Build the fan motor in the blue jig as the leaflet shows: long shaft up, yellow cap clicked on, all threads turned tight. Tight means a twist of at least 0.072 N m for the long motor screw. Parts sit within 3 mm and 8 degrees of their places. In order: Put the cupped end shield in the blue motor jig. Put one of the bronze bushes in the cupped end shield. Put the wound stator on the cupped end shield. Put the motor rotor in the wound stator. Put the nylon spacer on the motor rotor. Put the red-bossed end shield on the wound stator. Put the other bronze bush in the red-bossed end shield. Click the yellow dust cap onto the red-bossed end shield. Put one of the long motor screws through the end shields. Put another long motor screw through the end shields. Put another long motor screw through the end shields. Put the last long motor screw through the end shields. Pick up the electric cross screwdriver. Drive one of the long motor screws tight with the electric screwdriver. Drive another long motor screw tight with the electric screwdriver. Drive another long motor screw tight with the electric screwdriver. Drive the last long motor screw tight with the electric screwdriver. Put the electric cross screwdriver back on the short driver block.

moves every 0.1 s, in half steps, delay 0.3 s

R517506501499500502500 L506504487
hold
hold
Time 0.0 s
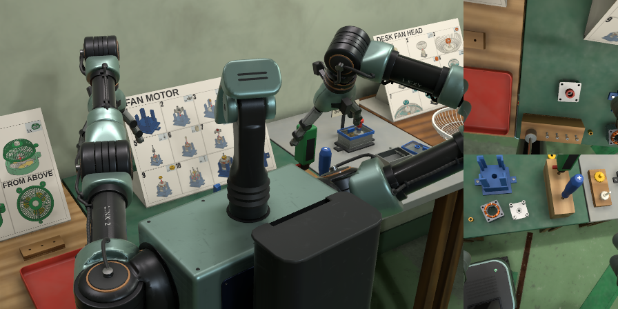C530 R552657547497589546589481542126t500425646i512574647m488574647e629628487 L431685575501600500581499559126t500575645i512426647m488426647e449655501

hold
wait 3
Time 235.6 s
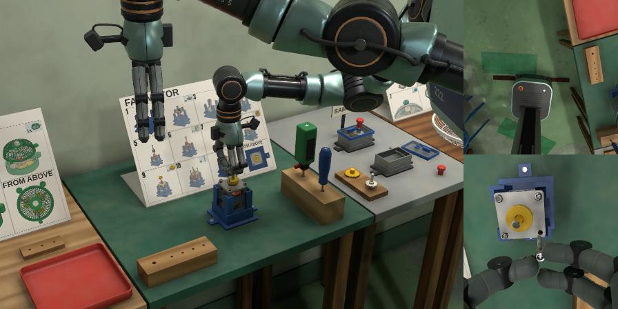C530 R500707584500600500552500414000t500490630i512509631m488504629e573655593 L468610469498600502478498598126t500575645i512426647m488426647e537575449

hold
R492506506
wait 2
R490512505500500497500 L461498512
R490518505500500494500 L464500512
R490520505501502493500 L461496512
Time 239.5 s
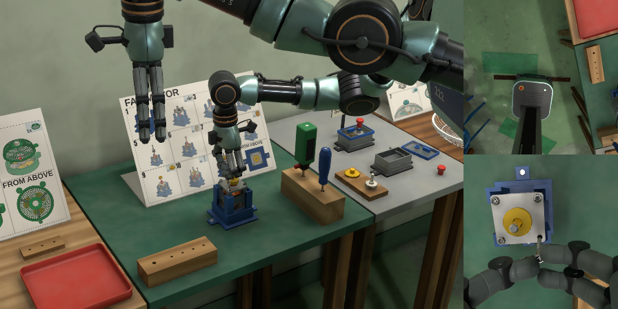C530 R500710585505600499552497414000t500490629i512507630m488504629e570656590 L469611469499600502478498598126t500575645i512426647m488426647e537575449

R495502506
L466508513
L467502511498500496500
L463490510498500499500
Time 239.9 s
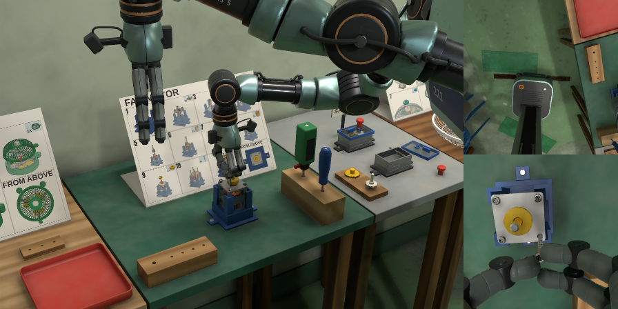C530 R500709585505600499552497414000t500491629i512507631m488504629e571656591 L469611468499600502478498598126t500575645i512426647m488426647e537574449

L447452531512508510500
L461496512500502500500
L469512500
hold
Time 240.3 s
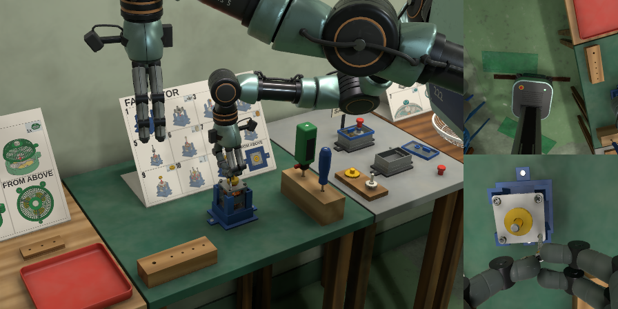C530 R500709585505600499552497414000t500491629i512507631m488504629e571656591 L468608470496600505480494598126t500575645i512426647m488426647e537573449

L464498509498500496500
L464500512
hold
L473510511498500493500
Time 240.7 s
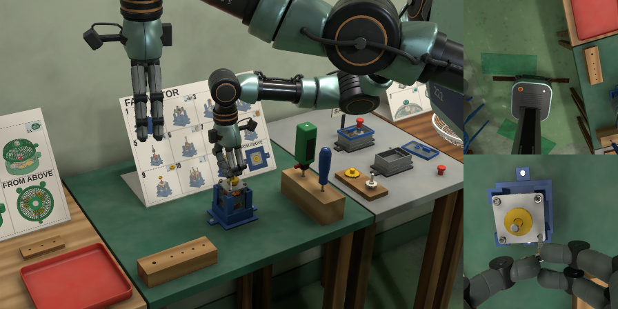C530 R500709585505600499552497414000t500491629i512507631m488504629e571656591 L468610468498600502479498598126t500575645i512426647m488426647e537574449

L468504513498500496500
L456486512500500503500
L456484512
L468504510
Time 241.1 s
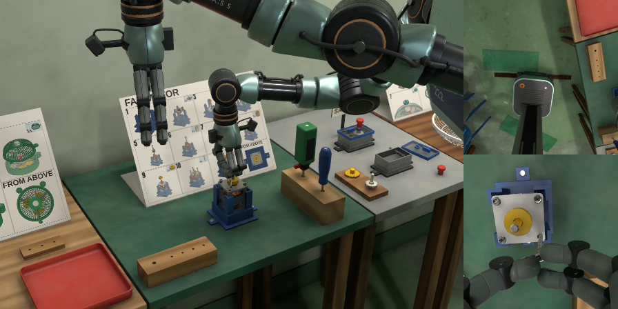C530 R500709585505600499552497414000t500491629i512507631m488504629e571656591 L469612468500600502478499598126t500575645i512426647m488426647e537576449

R493506505 L464498512
L463496510
L449462533512508508500
L467504511498500496500
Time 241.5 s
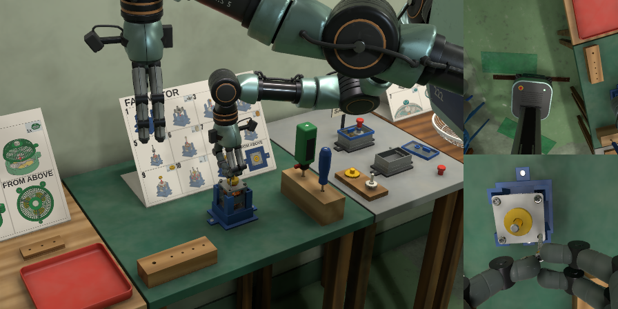C530 R500709585505600499552497414000t500491629i512507631m488504629e571656591 L468609469497600502478497598126t500575645i512426647m488426647e537575449

L474542499491498489500
L458502506497498500500
L468496507497500495500
hold
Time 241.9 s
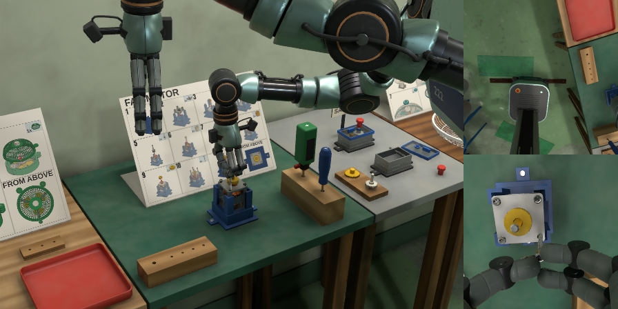C530 R501709585505600499552497414000t500491629i512507631m488504629e571656591 L469612469498600502479498598126t500575645i512426647m488426647e536577449

L479526509
L467498511
L464498512500500497500
L460494513
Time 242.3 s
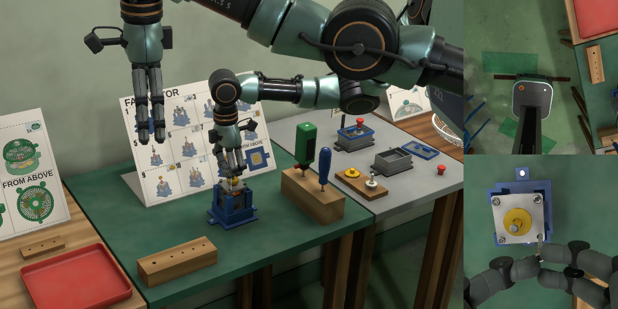C530 R500709585505600499552497414000t500491629i512507631m488504629e571656591 L469610468499600501478498598126t500575645i512426647m488426647e537576449

R490504505502502504500 L460494510
R492504504501502508500
R492506504501500508500
R492508504500500506500 L467502511498500496500
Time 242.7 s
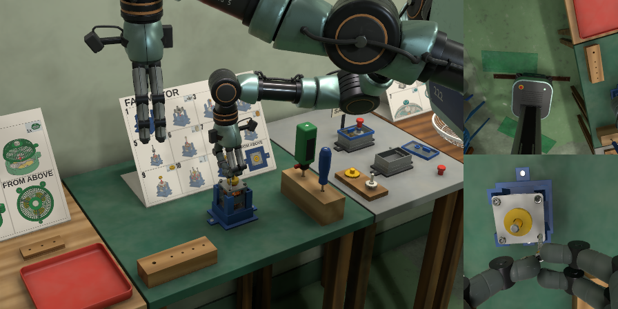C530 R500709585504600500551498414000t500491629i512507631m488504629e571656591 L469611468499600502478498598126t500575645i512426647m488426647e537574449

R490510505
R490512505 L454488514500500503500
R490516505 L456484512500502503500
R493516505 L460494510
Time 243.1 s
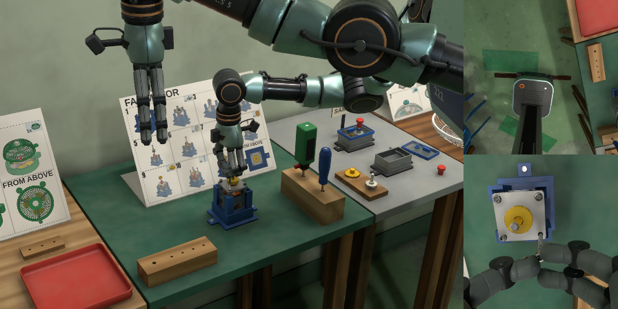C530 R500709584500600500552500414000t500491629i512507631m488504629e573656593 L470612468500600501478499598126t500575645i512426647m488426647e537576449

L463498510
hold
R492506506 L463494513
L460494513
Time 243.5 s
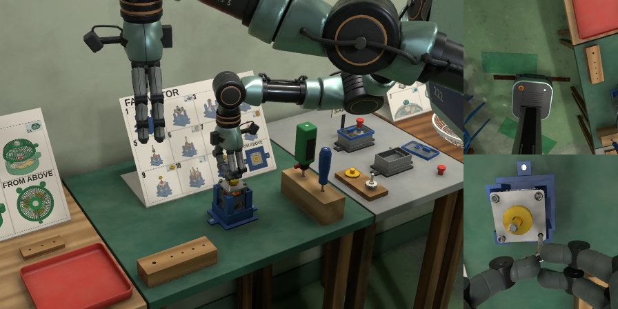C530 R500711584500600500552500414000t500491629i512507631m488504629e573656592 L469611468499600502479498598126t500575645i512426647m488426647e537574449

L461494512
hold
hold
hold
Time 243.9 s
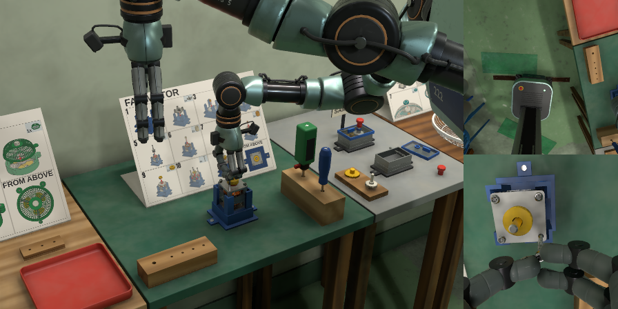C530 R500711584500600500552500414000t500491629i512507631m488504629e573656592 L469611468499600502479498598126t500575645i512426647m488426647e537574449

R493516505
R493528505
R493534505
R492534506
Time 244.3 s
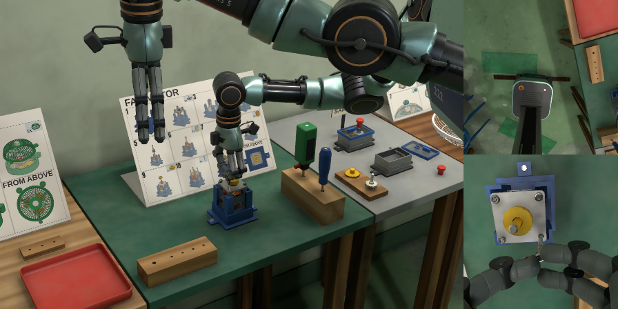C530 R500712584500600500552500414000t500491629i512507631m488504629e573656592 L469611468499600502479498598126t500575645i512426647m488426647e537574449

R492534506
R492532504
R493528505
R492522506
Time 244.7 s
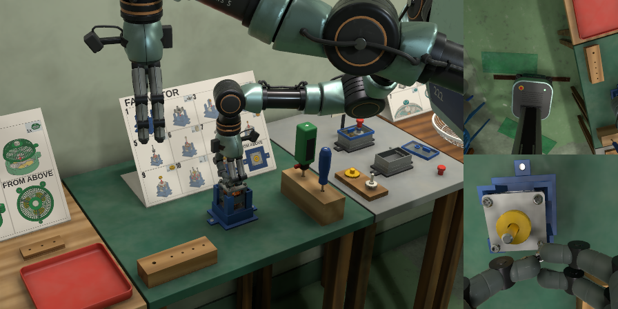C530 R500717584500600500552500414000t500491629i512507631m488504629e574658589 L469611468499600502479498598126t500575645i512426647m488426647e537574449

R493516505
L460494513
hold
L468504510498500496500
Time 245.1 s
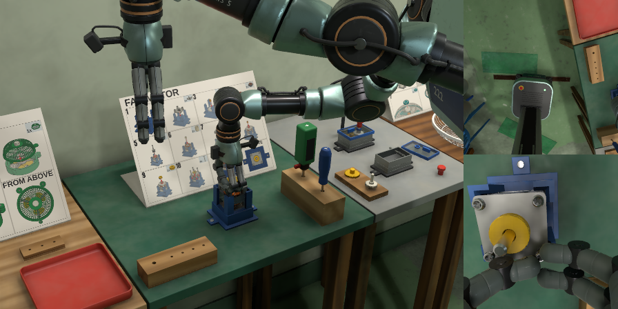C530 R500721584500600500552500414000t500491630i512508631m488504629e574659588 L469611468499600502479498598126t500575645i512426647m488426647e537574449

L468502510
L460490510500500500500
L469506508500500494500
L468506510498500496500
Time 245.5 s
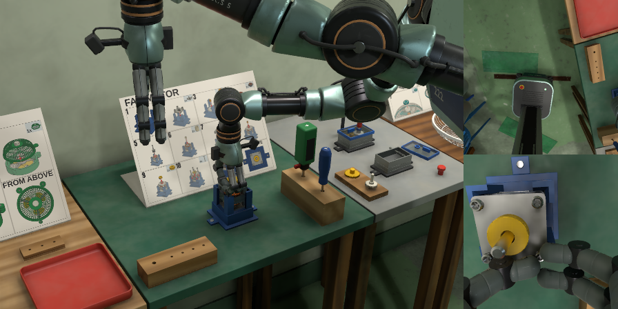C530 R500721584500600500552500414000t500491630i512508631m488504629e574659588 L468610469498600502478498598126t500575645i512426647m488426647e537576449

L446456533512508510500
L468502513498502496500
L472520500
L466518503
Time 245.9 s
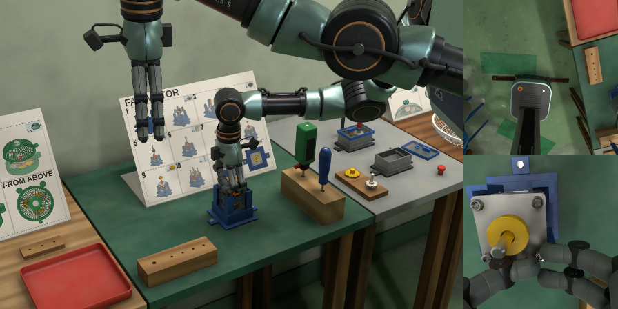C530 R500721584500600500552500414000t500491630i512508631m488504629e574659588 L467607470495600505480494598126t500575645i512426647m488426647e537573449

L458492509
L473522511498500490500
L450472528510506506500
L453484512500500503500
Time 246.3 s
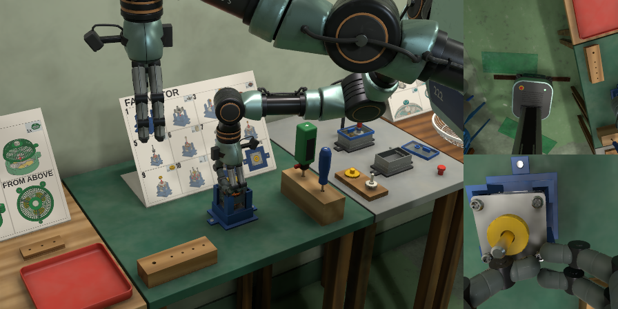C530 R500721584500600500552500414000t500491630i512508631m488504629e574659588 L469611469499600502479498598126t500575645i512426647m488426647e537574449

L466492500494496498500
L472530505494498492500
L450474513500500506500
L471504510497500495500
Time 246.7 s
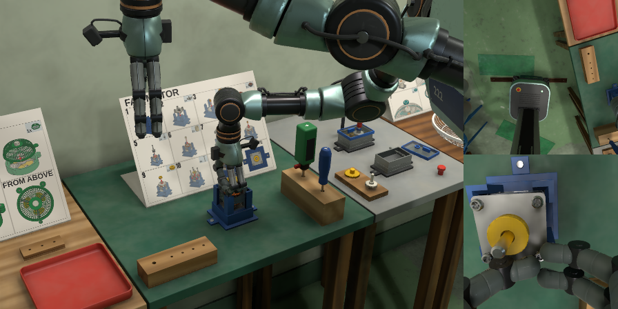C530 R500721584500600500552500414000t500491630i512508631m488504629e574659588 L469611469499600502479498598126t500575645i512426647m488426647e537575449

L474506509496500492500
L464504512
hold
L465504510500502497500
